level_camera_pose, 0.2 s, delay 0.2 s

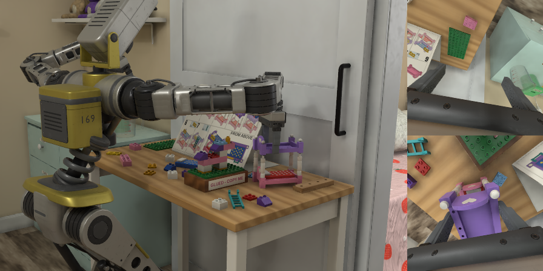R 216 374 1542, 0 100 0, -23 0 97, 83. L -319 235 2013, 30 90 32, -74 0 68, 110. Base. Camera 498, 0 21 98, 100 -1 0
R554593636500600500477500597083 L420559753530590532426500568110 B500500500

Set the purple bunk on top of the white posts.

R554597636500600500477500597073
